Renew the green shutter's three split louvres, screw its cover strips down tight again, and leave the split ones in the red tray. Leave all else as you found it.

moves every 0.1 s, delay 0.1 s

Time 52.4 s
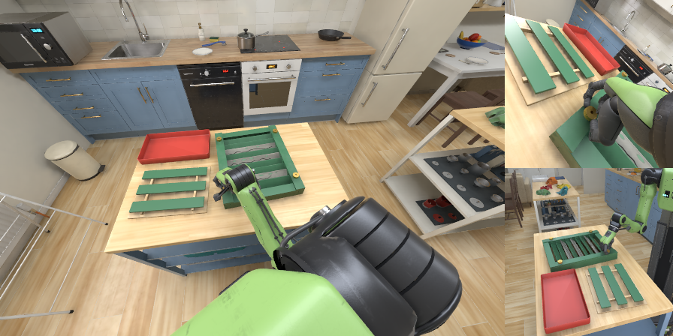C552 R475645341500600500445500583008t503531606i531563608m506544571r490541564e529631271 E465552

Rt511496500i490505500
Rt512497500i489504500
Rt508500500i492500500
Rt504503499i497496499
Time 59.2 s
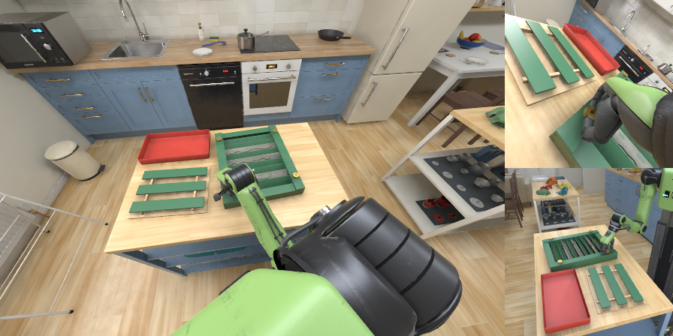C552 R475645341500600500445500583010t516530607i518564608m506544571r490541564e529632271 E465552

Rt496507498i505493498
Rt496507498i504493498
Rt497508498i503493498
Rt498508498i502493498
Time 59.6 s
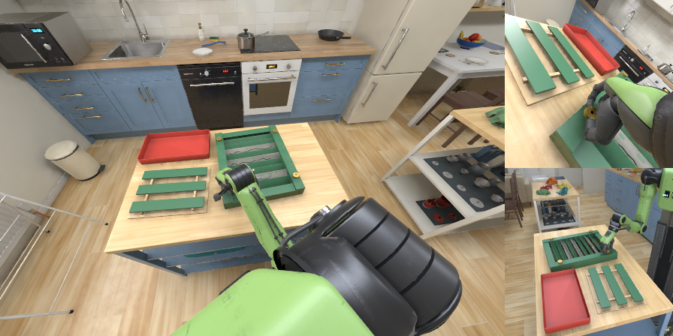C552 R475645341500600500445500583008t510531606i525562608m506544571r490541564e529632271 E465552

Rt499508498
Rt497501500i503500500
Rt496498500i503503500
Rt497497500
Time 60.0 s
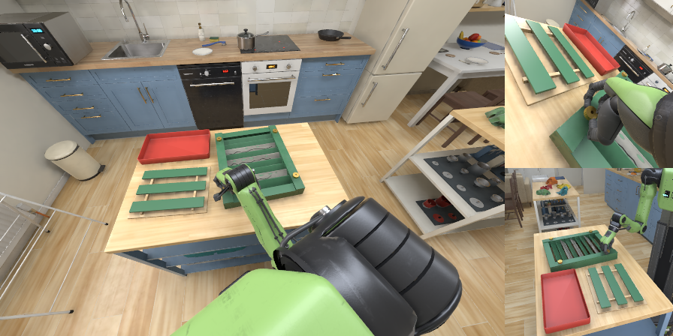C552 R475645341500600500445500583005t506533607i529561608m506544571r490541564e529632271 E465552

Rt502497500i498505500
Rt508496500i493505500
Rt512496500i489505500
Rt511498500i490502500
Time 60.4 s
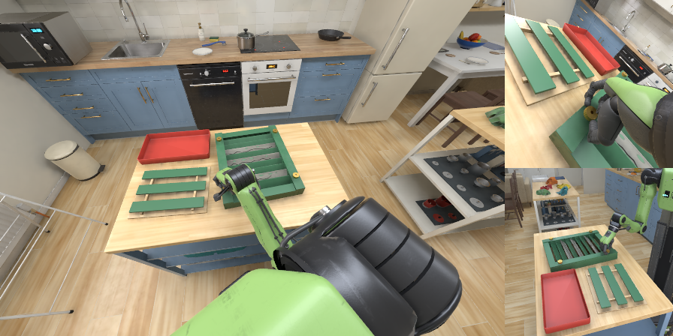C552 R475645341500600500445500583012t509528606i526567608m506544571r490541564e529631271 E465552

Rt506501499i494499499
Rt503504499i498494499
Rt501507498i500492498
Rt499507499i501493499
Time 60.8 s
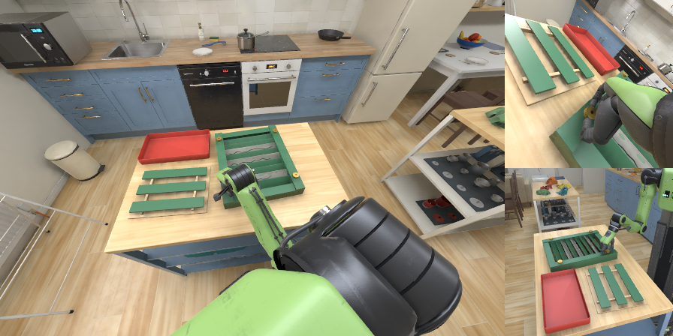C552 R475645341500600500445500583012t518528606i518565608m506544571r490541564e529631271 E465552

hold
Rt497506498i502494498
Rt497506498i503494498
Rt496506498i504493498
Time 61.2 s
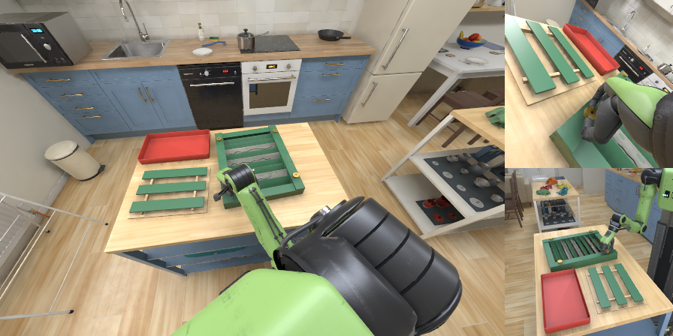C552 R475645341500600500445500583010t515530607i519564608m506544571r490541564e529632271 E465552

Rt496507498i504493498
Rt496508498i504493498
Rt497508498i503493498
Rt498508498i501493498
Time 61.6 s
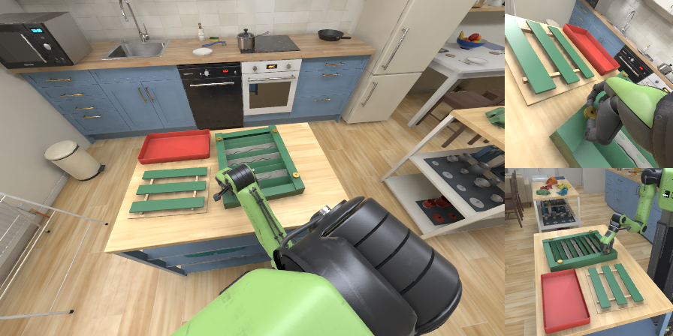C552 R475645341500600500445500583007t509531607i526562608m506544571r490541564e529632271 E465552

Rt501506499i500495498
Rt499502499i501499499
Rt497498500i503503500
Rt496497500i503504500
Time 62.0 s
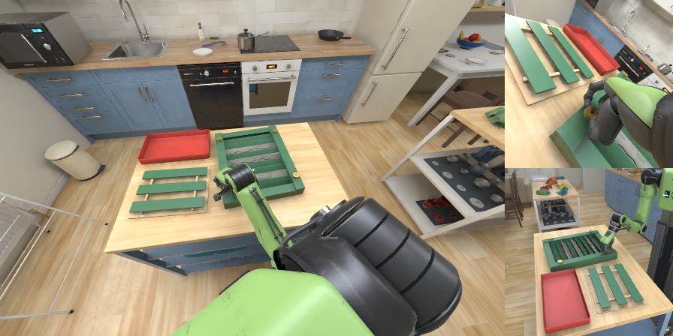C552 R475645341500600500445500583005t506533607i529560608m506544571r490541564e529632271 E465552

Rt500496500i499505500
Rt507496500i494505500
Rt512497500i489505500
Rt511498500i489503500
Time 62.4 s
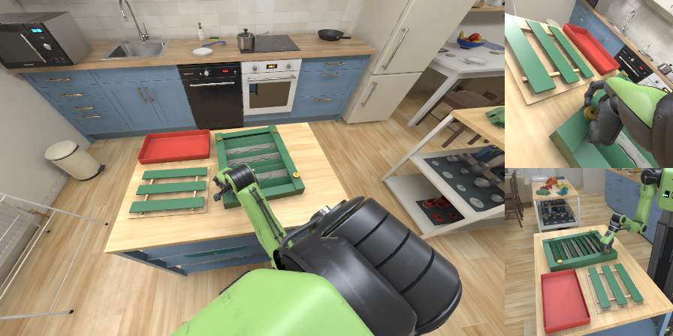C552 R475645341500600500445500583013t508528607i527567608m506544571r490541564e529631271 E465552

Rt498500500i501500500
Rt502498500i498501500m500499503r500499501
Ri497501500r500499502
Rt505503500i495496500
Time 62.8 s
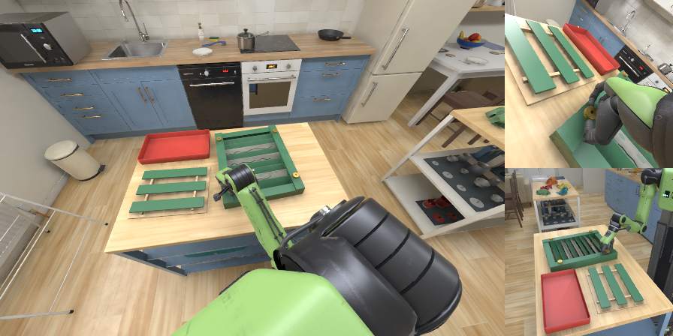C552 R475645341500600500445500583015t514526607i521569608m506544573r490540565e529631271 E465552

Rt502505500i498495500
Ri500494500
Rt500498499
Rt500500499i500497498r500500499
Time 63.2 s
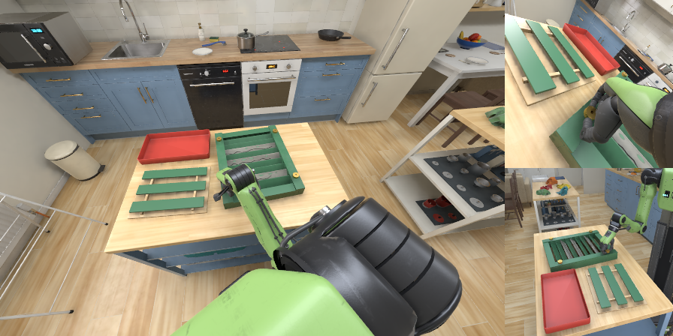C552 R475645341500600500445500583012t517527607i517565609m506543574r490540566e529631271 E465552

Rt501503498i501496497m500500497r500500497
hold
Rt501504499i501496499m500500497r500500497
Rm500500497r500500497
Rt500503499m500500497
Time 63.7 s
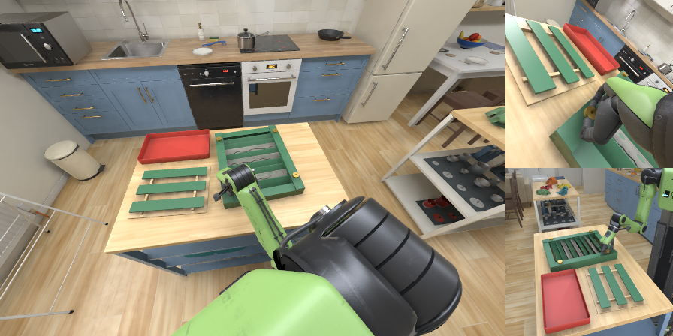C552 R475645341500600500445500583011t518529606i518564608m506543571r490540563e528631271 E465552

Rm500500497r500500497
Rm500500497
hold
Ri501495498m500501498r500501498
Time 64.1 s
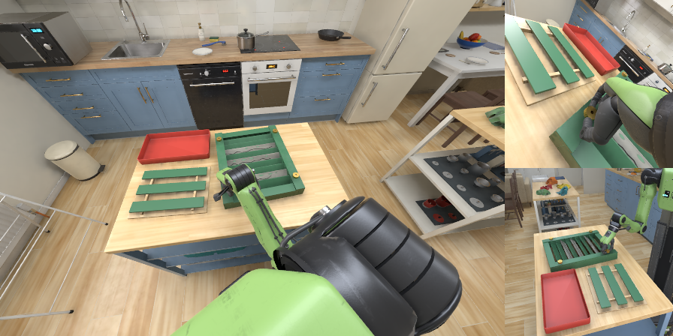C552 R475645341500600500445500583010t518529606i518564608m506544566r490540559e528631271 E465552

hold
hold
Rm500500499r500501499
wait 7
Ri500498499m500500501r500500501
Rt500498500i500504500m500500502r500499502
Rt500497500i500505500m500500503r500499503
R499500500t501497500m500500503
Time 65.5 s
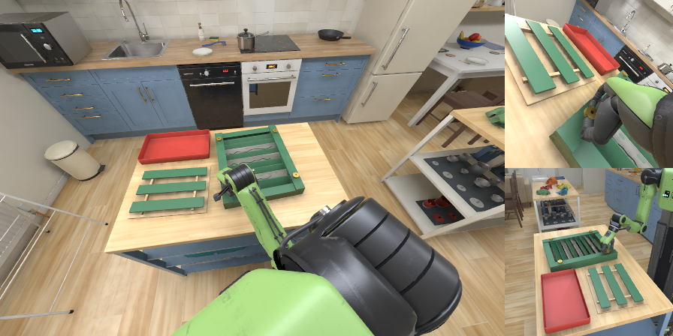C552 R475645341500600500445500583013t518528606i518567608m506544566r490541558e528632271 E465552

Ri499502500r500500502
Rt502500500m500500502r500500502
Ri499499500m500500502
Rt501503500i500497500
Rt500505499i501493499r500500501
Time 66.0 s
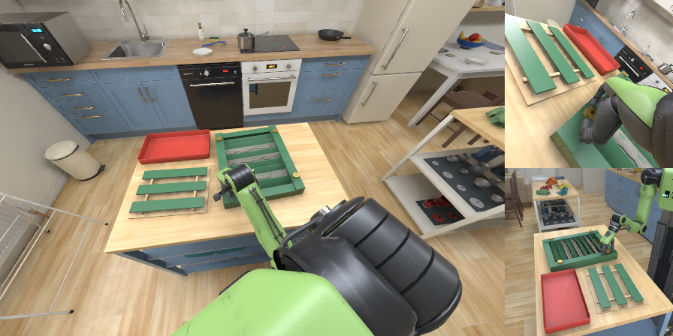C552 R475645341500600500445500583016t519526606i517569608m506544570r490541562e528631271 E465552

Rt499507499i501491499m500500501
Rt498506499i501493499
Rr500500501
Rt497505498i502495498
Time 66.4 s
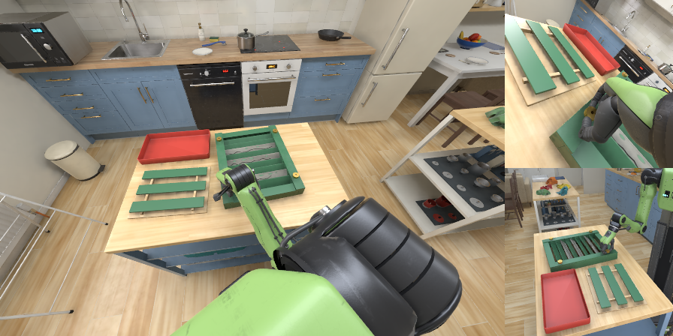C552 R475645341500600500445500583010t519529607i517564609m506544570r490541562e528631271 E465552

Rt496506498i504494498m500500501
Rt495506498i505494498
Rt494507498i505493498
Rt495508498i504493498
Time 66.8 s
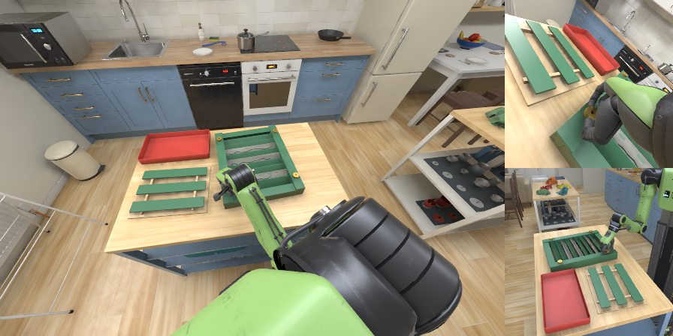C552 R475645341500600500445500583009t514530607i523563609m506544571r490541563e528632271 E465552

Rt496508498i503493498
Rt498509498
Rt496502500i502500500
Rt496499500i503503500
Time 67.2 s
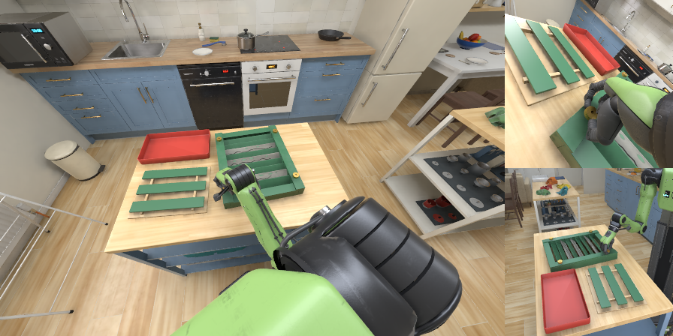C552 R475645341500600500445500583005t507532607i528560609m506544571r490541563e529632271 E465552

Rt496497500i503504500
Rt501497499i500505499
Rt507496500i494506500
Rt513496500i489505500
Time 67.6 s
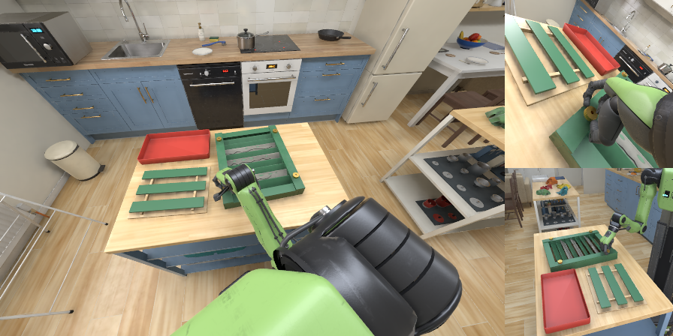C552 R475645341500600500445500583010t505530606i530565608m506544571r490541563e528631271 E465552

Rt513497500i488503500
Rt509500499i493499499
Rt504504499i497495499
Rt501507499i500492499
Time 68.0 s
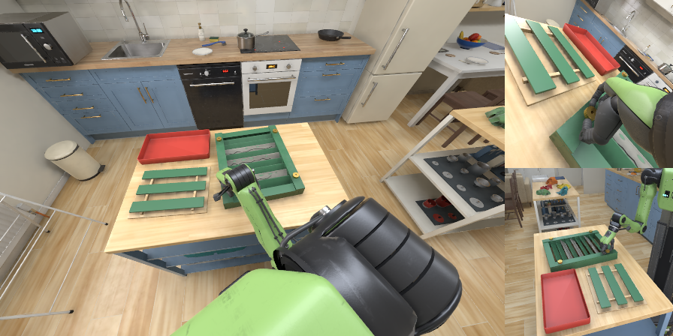C552 R475645341500600500445500583014t519527606i518568608m506544571r490541563e528631271 E465552

Rt499507499i501492499
Rt498505499
Rt498505498i502495498
Rt496505498i503495498
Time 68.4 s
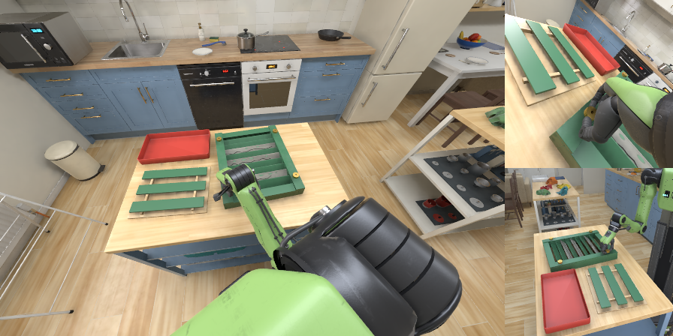C552 R475645341500600500445500583010t518529607i518564608m506544571r490541563e528631271 E465552

Rt495506498i504494498
Rt495507498i505494498
Rt495508498i504493498
Rt496508498i503493498
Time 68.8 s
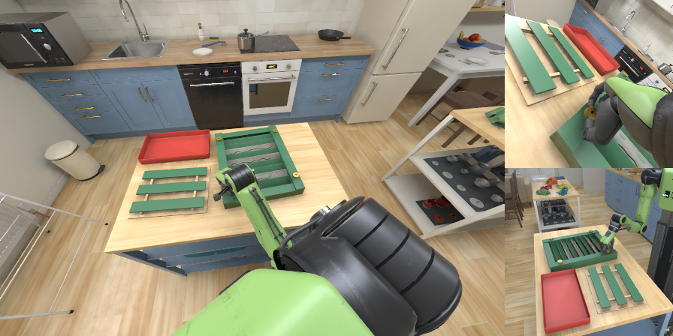C552 R475645341500600500445500583009t512530606i524563608m506544571r490541563e529632271 E465552

Rt497509498i502493498
Rt496503500i503499500
Rt496500500i503502501
Rt496498500i503504501
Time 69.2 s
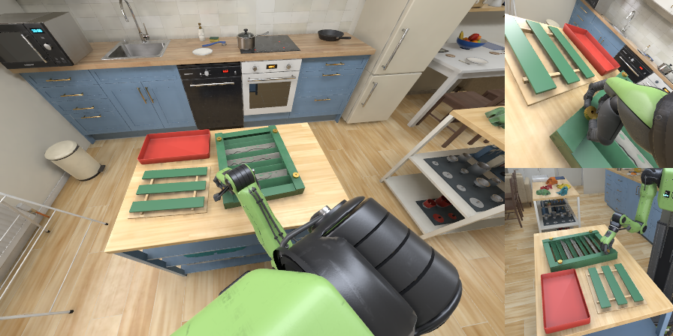C552 R475645341500600500445500583005t506533607i529560608m506544571r490541563e528632271 E465552

Rt499497499i502504500
Rt505496500i496505500
Rt511496500i490506500
Rt514497500i487504500
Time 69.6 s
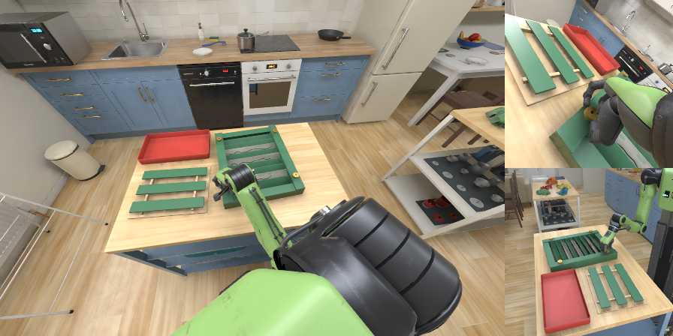C552 R475645341500600500445500583011t507529606i529566609m506544571r490541563e528631271 E465552

hold
Rt506502499i496497499
Rt502505499i500493499
Rt501507498i501491498
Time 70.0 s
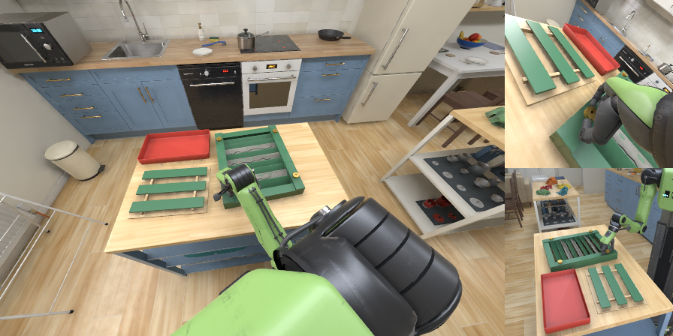C552 R475645341500600500445500583013t519527606i518567608m506544571r490541563e528631271 E465552

Rt499506499
Rt498505499
Rt496505499i502495498
Rt495506498i503494498
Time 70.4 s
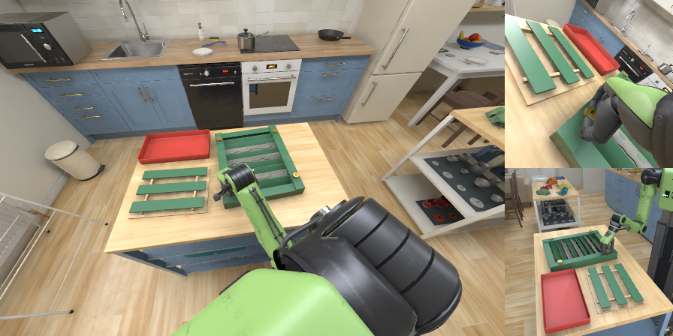C552 R475645341500600500445500583010t518529606i518564608m506544571r490541563e528631271 E465552

R500500500t495506498i505494498
Rt495507498i505493498
Rt495508498i504493498
Rt496508498i502493498
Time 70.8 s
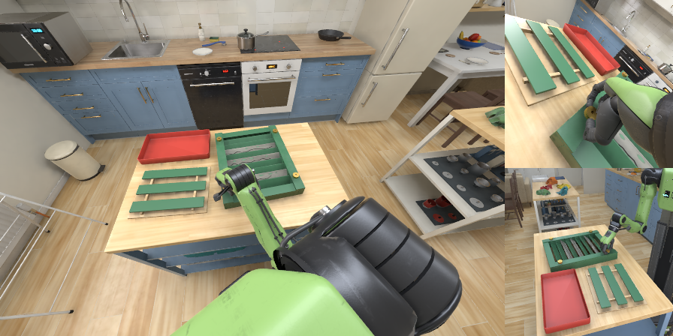C552 R475645341500600500445500583007t510531606i526562608m506544571r490541563e528632271 E465552

Rt498508498i501494498
Rt497501500i503500500
Rt496498500i503504500
Rt497497500i503504500
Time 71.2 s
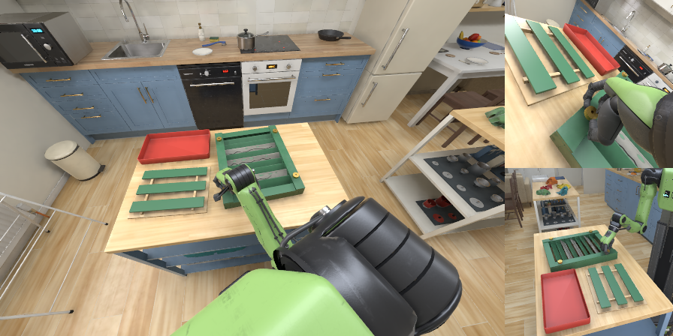C552 R475645341500600500445500583006t505532607i530561608m506544571r490541563e528632271 E465552

Rt502497500i499505500
Rt509496500i493506500
Rt513496500i487505500
Rt512497500i488503500
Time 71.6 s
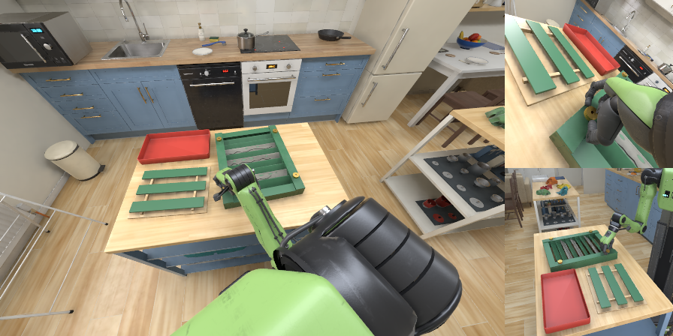C552 R475645341500600500445500583014t512527607i524568609m506544571r490541563e528631271 E465552

Rt507501499i493498499
Rt503504499i498494499
Rt501507499i501492499
Rt499507499i501493499
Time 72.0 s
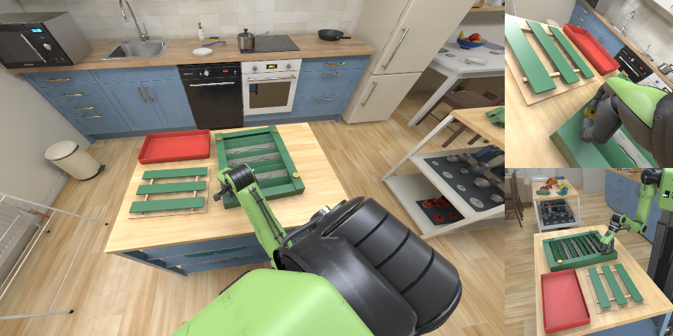C552 R475645341500600500445500583011t519529606i517565608m506544571r490541563e528631271 E465552

hold
Rt497505498i502495498
Rt496505498i503494498
Rt495506498i505494498
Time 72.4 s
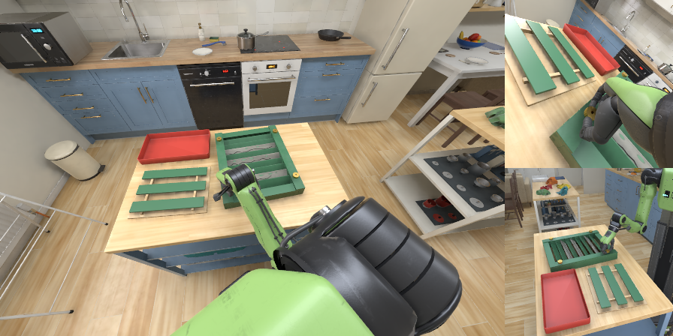C552 R475645341500600500445500583010t516530606i519564608m506544571r490541563e528632271 E465552

Rt495507498i505493498
Rt495508498i504493498
Rt496508498i503493498
Rt498508498
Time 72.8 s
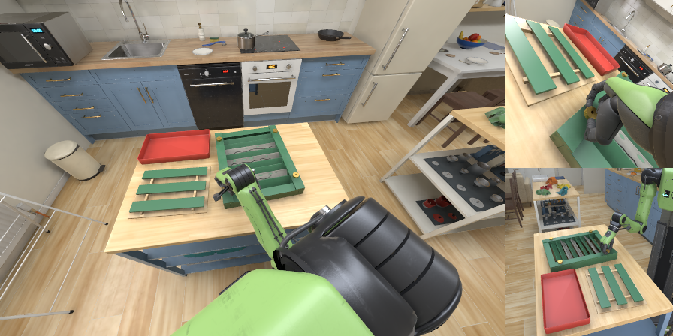C552 R475645341500600500445500583006t509531606i527561608m506544571r490541563e528632271 E465552

Rt497502500i503499500
Rt496499500i503502500
Rt496498500i503504500
Rt500497500i501505500
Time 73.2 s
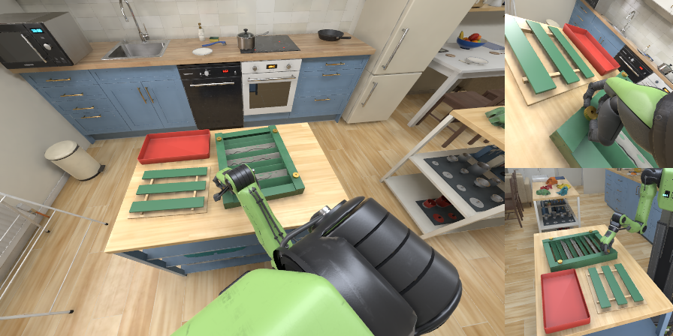C552 R475645341500600500445500583007t504531606i531562608m506544571r490541563e528631271 E465552

Rt506496500i495506500
Rt512496500i489505500
Rt513497500i487503500
Rt510500500i492500500
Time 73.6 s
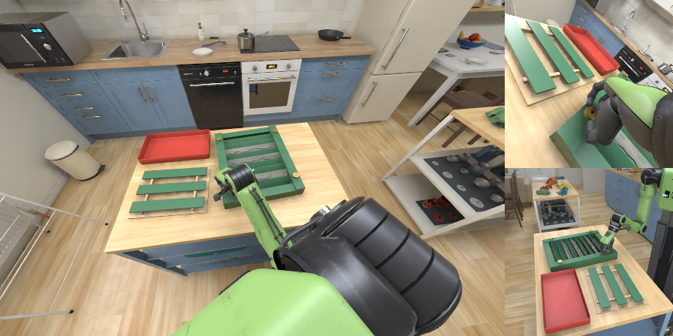C552 R475645341500600500445500583015t515527607i521569608m506544571r490541563e528632271 E465552

Rt505503499i497496499
Rt501506499i500493499
Rt500507498i501492498
Rt498506499
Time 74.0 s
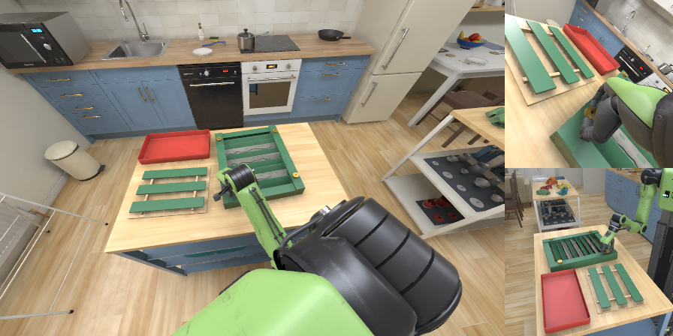C552 R475645341500600500445500583010t519529606i517564608m506544571r490541563e528631271 E465552

Ri502495498
Rt496505498i503495498
Rt495506498i504494498
Rt495506498i505494498
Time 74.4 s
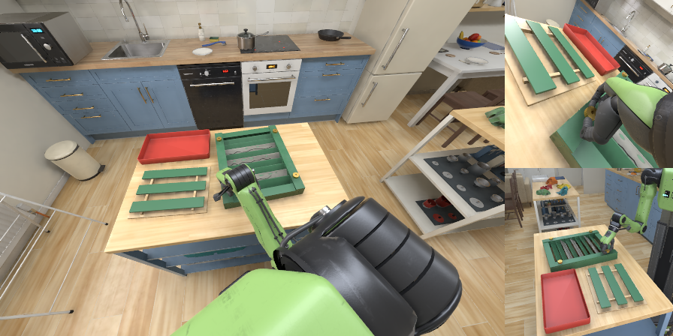C552 R475645341500600500445500583009t516530607i521564608m506544571r490541563e528632271 E465552

Rt495507498i504493498
Rt496508498i503493498
Rt497508498i502493498
Rt498508498
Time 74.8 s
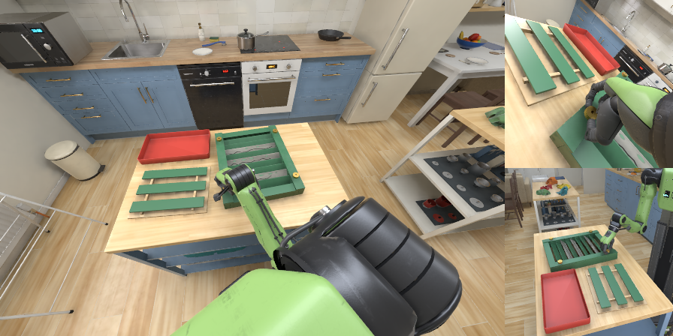C552 R475645341500600500445500583006t508532607i527561608m506544571r490541563e529632271 E465552

Rt496501499i503501500
Rt495498500i503504501
Rt498497500
Rt503496500i498505500
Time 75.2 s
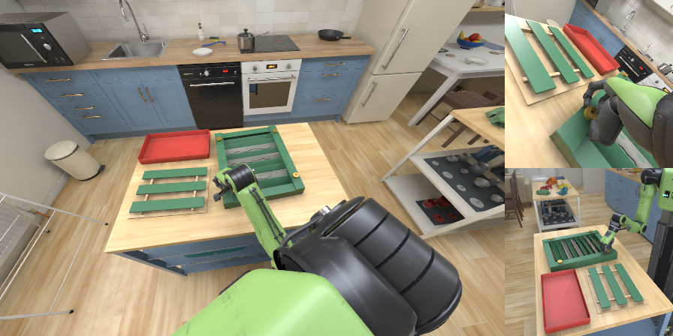C552 R475645341500600500445500583008t503531606i531563609m506544571r490541563e528631271 E465552

Rt510496500i492506500
Rt514496500i488505500
Rt512498500i490502500
Rt507501499i494498499
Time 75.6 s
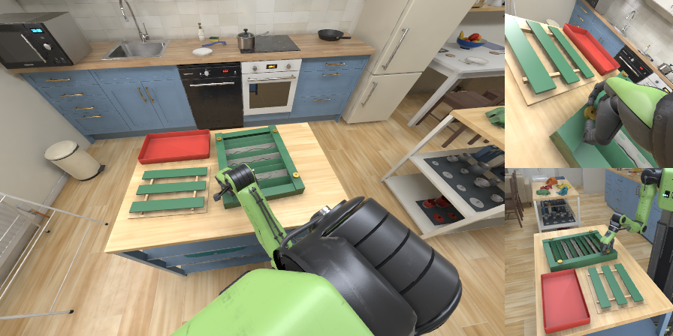C552 R475645341500600500445500583015t517526606i520569609m506544571r490541563e528631271 E465552

Rt502505499i498494499
Rt500507498i500492498
Rt498506499i501493499
hold
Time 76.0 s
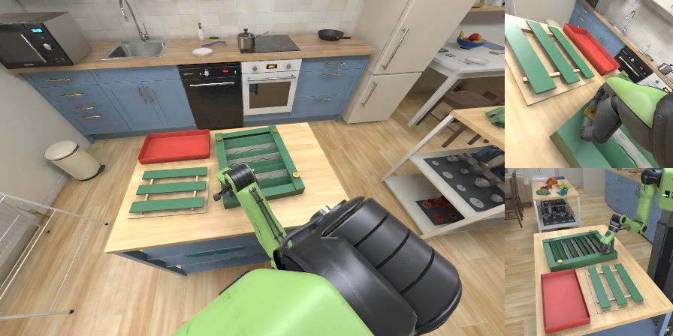C552 R475645341500600500445500583010t519529606i518564608m506544571r490541563e528631271 E465552

Rt497505499i502495498
Rt496505499i504494498
Rt495506498i505494498
Rt495507498i505493498
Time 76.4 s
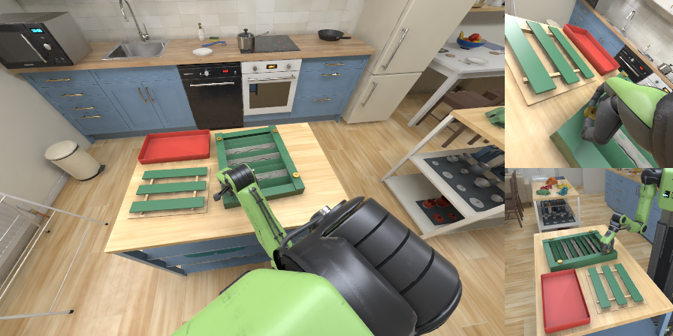C552 R475645341500600500445500583009t515530607i522563609m506544571r490541563e528631271 E465552

Rt495508498i504493498
Rt496508498
Rt498508498i501494498
Rt497502500i503499500
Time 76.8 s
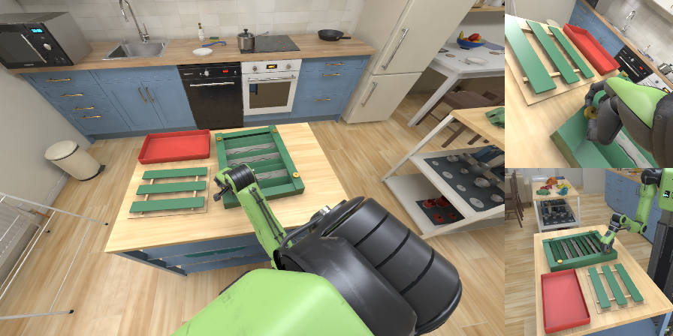C552 R475645341500600500445500583005t508532606i528560608m506544571r490541563e529632271 E465552

Rt496499500i504503500
Rt496497500i503504500
Rt501497500i500505500
Rt507496500i494505500
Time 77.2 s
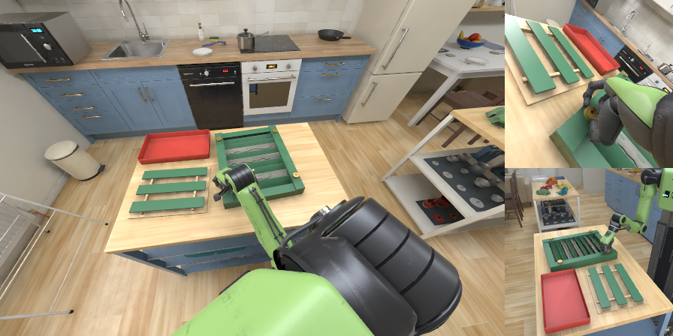C552 R475645341500600500445500583009t504530607i531564608m506544571r490541563e528631271 E465552

Rt513496500i488505500
Rt513497500i488504500
Rt508500499i492500499
Rt503504499i497495499
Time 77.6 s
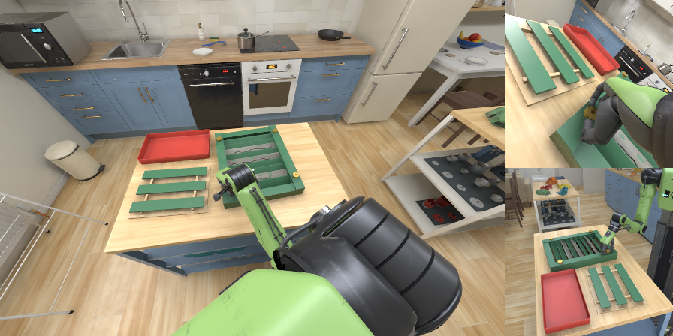C552 R475645341500600500445500583015t518526606i518569608m506544571r490541563e528631271 E465552

Rt501507499i500492499
Rt499507499i501492499
hold
Rt498505498i502495498
Rt497505498i503494498
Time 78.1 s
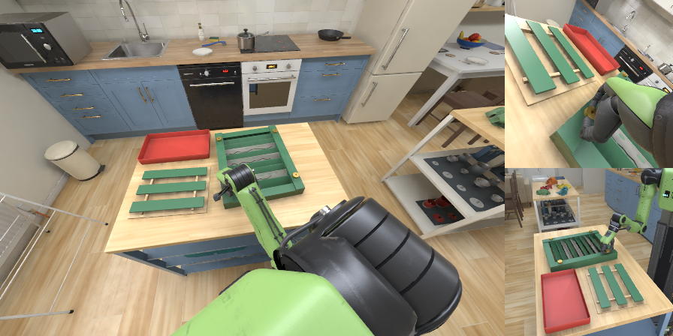C552 R475645341500600500445500583010t518530607i517564608m506544571r490541563e528631271 E465552

Rt495506498i504494498
Rt495507498i505494498
Rt495508498i505493498
Rt496508498
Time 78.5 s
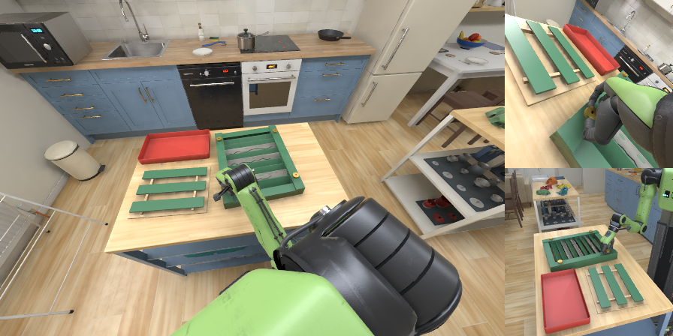C552 R475645341500600500445500583008t512530606i524563608m506544571r490541563e528632271 E465552

Rt497508498i502493498
Rt497503500i503499500
Rt496500500i503501500
Rt496498500i503504501
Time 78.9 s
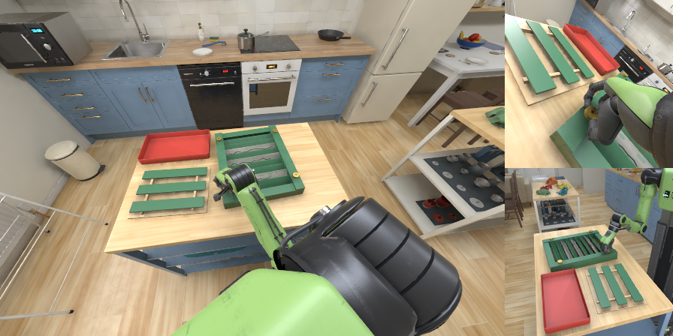C552 R475645341500600500445500583005t506532607i529560608m506544571r490541563e529632271 E465552

Rt499497499i502504500
Rt505496500i497506500
Rt511496500i490506500
Rt514497500i487504500
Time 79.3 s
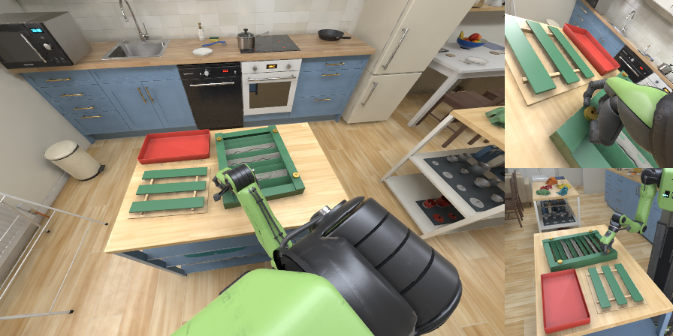C552 R475645341500600500445500583012t507529606i529566608m506544571r490541563e528631271 E465552

Ri490501500
Rt505502499i495497499
Rt501505499i499493499
Rt500507498i501491498
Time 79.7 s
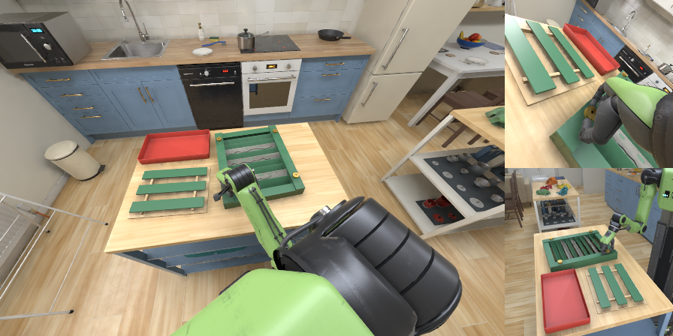C552 R475645341500600500445500583013t519528606i517567608m506544571r490541563e528631271 E465552

Rt499506499
Rt498505499i501495498
Rt497505499i503495498
Rt496506498i504494498
